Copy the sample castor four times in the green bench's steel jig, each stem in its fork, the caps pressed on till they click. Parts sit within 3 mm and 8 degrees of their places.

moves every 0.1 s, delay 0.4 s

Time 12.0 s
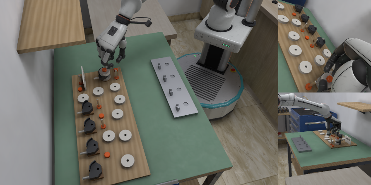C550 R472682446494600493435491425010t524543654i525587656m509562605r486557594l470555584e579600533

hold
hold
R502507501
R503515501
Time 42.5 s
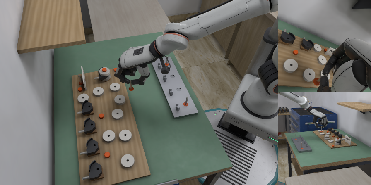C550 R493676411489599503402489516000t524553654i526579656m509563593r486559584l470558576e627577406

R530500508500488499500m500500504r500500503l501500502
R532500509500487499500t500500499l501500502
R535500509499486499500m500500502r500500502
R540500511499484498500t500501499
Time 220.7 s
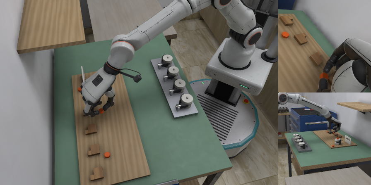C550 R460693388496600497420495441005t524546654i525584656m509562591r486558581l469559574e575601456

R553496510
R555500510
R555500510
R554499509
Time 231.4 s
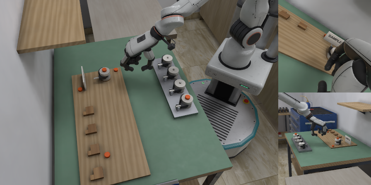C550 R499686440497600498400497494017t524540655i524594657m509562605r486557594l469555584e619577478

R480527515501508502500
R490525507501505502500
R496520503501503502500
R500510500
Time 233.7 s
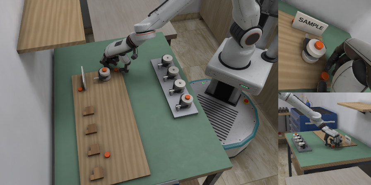C550 R471705460495600501404495527017t524540655i524594657m509562605r486557594l470555584e592586473

Ri500495500
Rt500502500i500495500
Ri500495500
R501499500t500502500i501494499
Rt500503500i501494499
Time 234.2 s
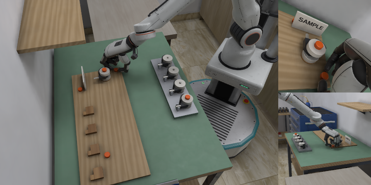C550 R471705460495600501404495527012t524543654i525591657m509562605r486557594l470555584e592586474

Rt500499500i500499499
Rt500502499i500498499m500500498r500500498l500500499
Rt500504498i500496498m500499495r500500496l501500496
Rr500500496
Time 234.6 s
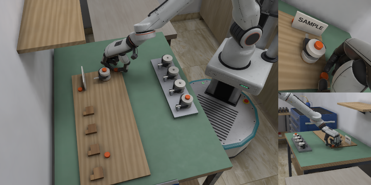C550 R471705460495600501404495527007t524545654i525586657m509562605r486557594l470555584e592586474

R500498500t501505499i501496499m500500495r500500496l501501496
R500492500m500500495r500500496l501501496
R501485500m500500496r500500496
R502474500i501495498m500500496r500501496l500501497
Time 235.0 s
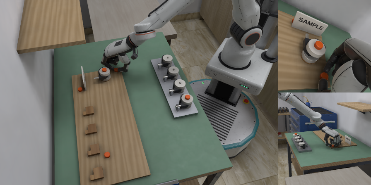C550 R471705460495600501404495527006t524545654i525584656m509562603r486557592l470555583e592586474

R505466498i500495498m500500496r500501496l500501497
R512459494m500500496r499501496l500501497
R521458491m500501497r499501497l500501497
R533466486
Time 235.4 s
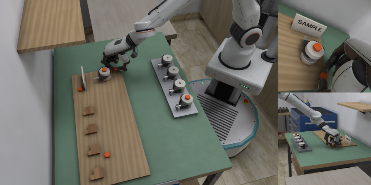C550 R471702460495600501404495527005t524546655i526584657m509561596r486557587l471556578e593585474

R543478482m500502498r500502498l500501499
R548490479
R549497479
R550500479m500501499r499502499
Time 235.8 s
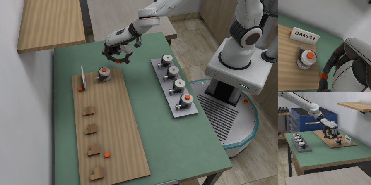C550 R476686457494600501404494527005t525546655i525584657m509562591r486558582l470558574e604581475

R551501479
R551501478
R551501478
R550500479
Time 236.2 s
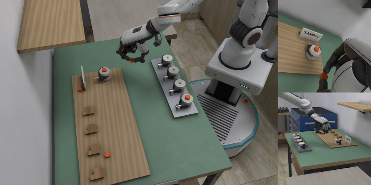C550 R495679448494600501404493527006t525546655i525584657m509564590r486559580l469559573e621577478

R550501479
R549502479
R547503480
R541507482
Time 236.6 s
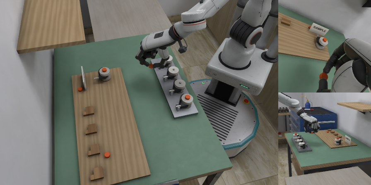C550 R517679439493600501404493527007t525546655i525584657m509564589r485561580l469559573e634576484

R533512486
R522516491
R512515495
R504510498500500498500
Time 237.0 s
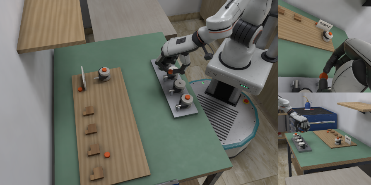C550 R538680429493600501404493527007t525546655i525584657m509564589r485561580l469559573e641577492

hold
hold
hold
hold
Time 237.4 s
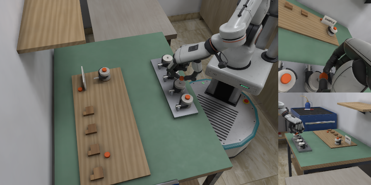C550 R548685425494600501404494527007t525546655i525584657m509564589r485561580l469559573e640577493

hold
R499500501
hold
hold
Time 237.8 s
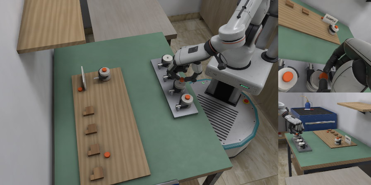C550 R548686424495600501404495527007t525546655i525584657m509564589r485561580l469559573e639577493

hold
R500504500
R500509500
R499509502
R498506503
R498505502
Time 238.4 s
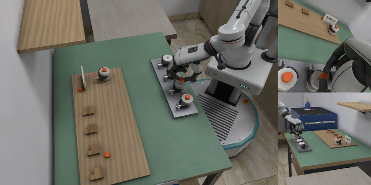C550 R548686424495600501404495527007t525546655i525584657m509564589r485561580l469559573e639577493

R500504500
R501502500
hold
R500500500
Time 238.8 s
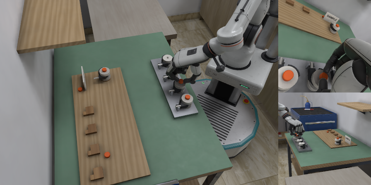C550 R547690425495600501404495527007t525546655i525584657m509564589r485561580l469559573e638577491

hold
Ri501497499
Rt500501500i500499500
Rt500499500i500501500
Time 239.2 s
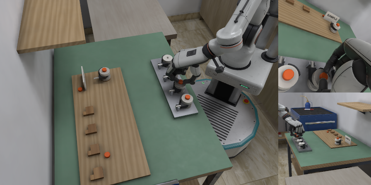C550 R547691425495600501404495527007t525546655i525584657m509564589r485561580l469559573e638577491

Rt500498500
R500499500i500502499
R500492500t500498500i500502500
R502485500t500496500i499506500m500499503r500499502l500499502
R512490497t500498500m500499508r501496504l500498505
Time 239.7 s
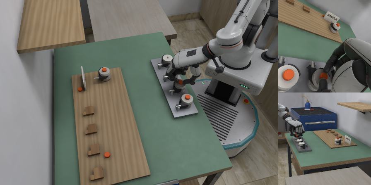C550 R547691425495600501404495527008t524545655i525585657m509564589r485561580l469559573e638577490

R520499494m500499508r500497509
R515505496m500500509r500500506l501498507
R506508499m500499507r500500504l501499506
R501512500m500498506r500500503l501499505
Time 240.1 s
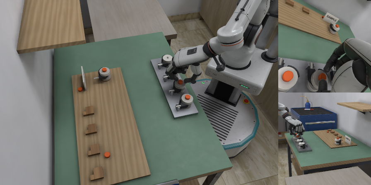C550 R548688425495600501404495527012t524542655i525588657m509564590r486560580l469559573e639577492

R500514500m500500503r500499504
R500516501m500500502r500500503l501500502
R501518501r500500503
R503518501i499503506m500500501
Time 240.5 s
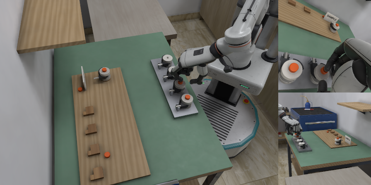C550 R553689423495600501404494527014t524542655i524591657m509562601r486558589l469556581e639577494

R503515501
R503508501i498504508
R502500501i498504509
R502495501i498505509
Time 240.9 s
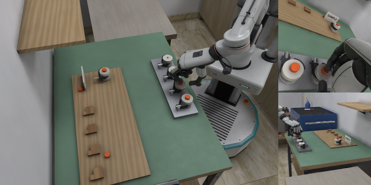C550 R553691423493600500404493527012t524542655i525589651m509561605r486557593l470556585e638577492

R499493501
R488493504
R479496507i500502501
R484504505i501498497
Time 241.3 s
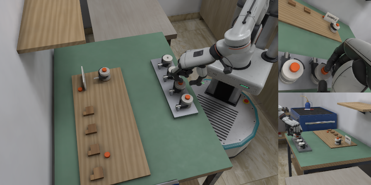C550 R553690423493600500404493527012t524542655i525590655m509561605r486557594l470556585e639577494

R494511502i501497496
R499511500i500498496
R500507501i500499498
hold
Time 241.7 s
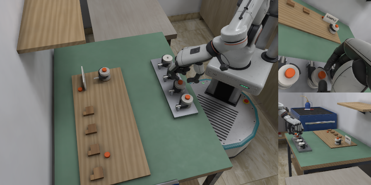C550 R549687424495600501404495527015t524542655i524594661m509562605r486557594l470556585e639577493

R501501500
hold
hold
Rt500502500i500497500
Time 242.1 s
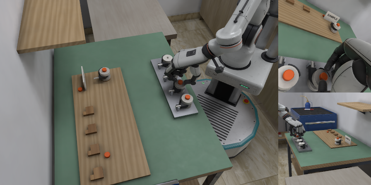C550 R547691425495600501404495527013t524542655i524591657m509562605r486557594l470556585e638577490

R500499501500499500500t500504500i501495500
Rt500504500i501495500
Rt500504500i501495500
Ri500495500
Rt500498500i500499500
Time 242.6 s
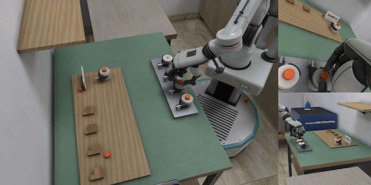C550 R547692425495600501404495527013t524542655i524591657m509562605r486557594l470556585e638577490

Rt500500498i500498498m500500499r500500499l500500499
Rt500502498i500497498m500500495r500500496l500500496
R500498500r500500496l501500496
R500497500500501500500t501504499i501496499m500500495r500500496l501501496
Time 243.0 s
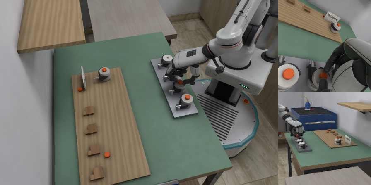C550 R547692425495600501404495526006t524546655i525585657m509562605r486557594l470556585e638577491

R500497500m500500496r500500496l501501496
Rm500500496r500500496
Rt500503499i500497499m500500496r500501496l500501497
Rm500500496r500501497l500501497
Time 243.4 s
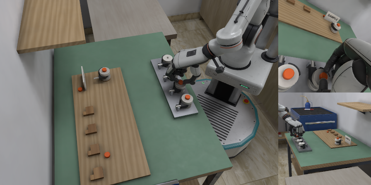C550 R547692425495600501404495526006t524546654i525584656m509562601r486557591l470556582e638577491

hold
R500501500t500501500i500499500m500500501r500500501l500499501
R500502500t500499500i500501500m500500503r500499502
Rt500498500
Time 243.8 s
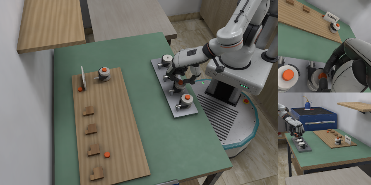C550 R547691425495600501404495527004t525547654i526583656m509562595r486557585l470557577e638577491

R500500501t500497500i500502500l501500501
R500492501t500497500i500503500
R498485498t500494500i499508500m500500502r500500502l501500502
R489486488500498500500i499508500m500500505r500500503l500499502
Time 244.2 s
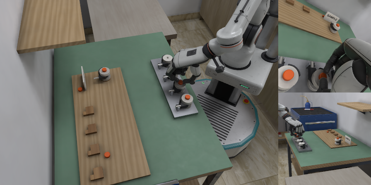C550 R547691425495600501404495527004t525547654i525583656m509562594r486557584l470557576e638577491

R479493478500496500500m500500507l500498504
R471499469500493499500m500500506r499500503
R466500464500491500500t500500501r499500503l500500503
R464499463500490501500m500500502r500500503
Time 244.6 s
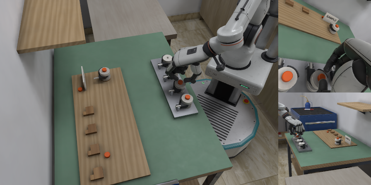C550 R547689425495600501404495527009t525544654i525586656m509562596r487557586l470557577e639577492

R464499462499489501500r500500503l501500502
R464499462499488501500
R464500463499487501500r500501502l500500501
R464499463498487501500
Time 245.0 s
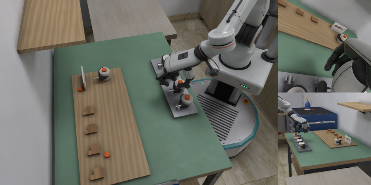C550 R535686412496600502402496517017t524539654i524593656m509561604r486556590l470555582e630576481

R464499462498487502500
R464499462498487502500
R464499463498486501500
R464498463498486501500
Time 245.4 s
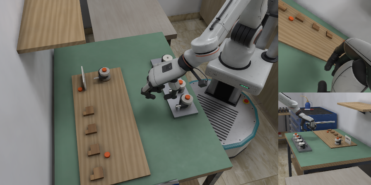C550 R519686396497600502400497500016t524540655i524594656m509561605r486557593l470555584e618578468

R464498463498486502500
R465499463498487502500
R464498463498488501500
R464498463498488501500
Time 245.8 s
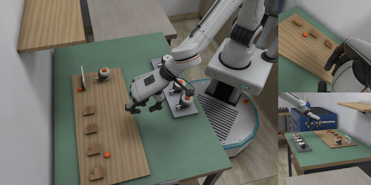C550 R503687380497600501402497479016t524540655i524594656m509561605r486557594l469555584e605584457

R464500463497488502500
R466507465497489502500
R469515468498491501500
R477523476498493501500
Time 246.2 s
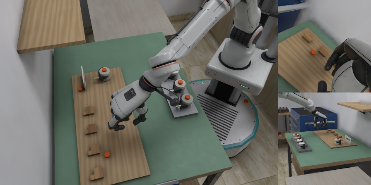C550 R488687363497600500408498461016t525540655i524594656m509561605r486557594l469555584e592594447

R485526484498494501500
R492522492
R497518497498498501500
R500509500
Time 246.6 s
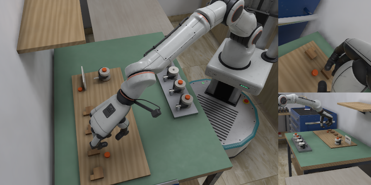C550 R473690348497600500416497446016t524540655i524594656m509561605r486557594l469555584e578611437

hold
hold
R501499500
hold
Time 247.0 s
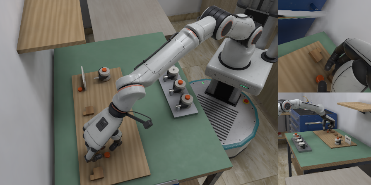C550 R468699344497600499419497441016t525540655i524594656m509561605r486557594l469555584e572620433

hold
hold
R501498500
hold
hold
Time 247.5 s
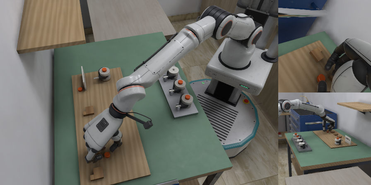C550 R468701343497600498420496440016t525540655i524594656m509561605r486557594l469555584e572620434

R501499501
hold
R501501501
R502506501
R503509501
R502508501
R501505501499500501500
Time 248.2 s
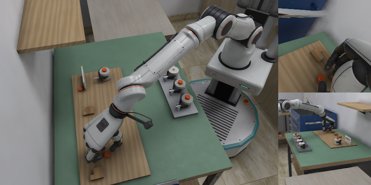C550 R468701343497600498420496440016t525540655i524594656m509561605r486557594l469555584e572620434

hold
hold
hold
R500500501t500504500i500495500
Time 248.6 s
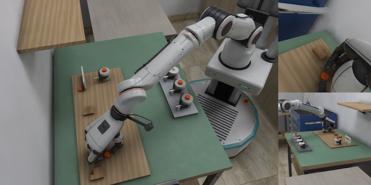C550 R469704343497600497420496440016t524540655i524594656m509561605r486557594l469555584e572620433

R500499501
Rt500504500i501495500
Ri501495500
Rt500502500i501495500
Rt500502500i500495500
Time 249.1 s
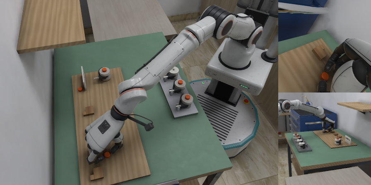C550 R469704344496600497420495440015t525541655i524592656m509561605r486557594l469555584e573619434

Rt500499500i500499500
Rt500501499i500498499m500500499r500500498l501501499
Rt500503498i500497497m500500495r500500496l501501496
Ri500497498r500500496
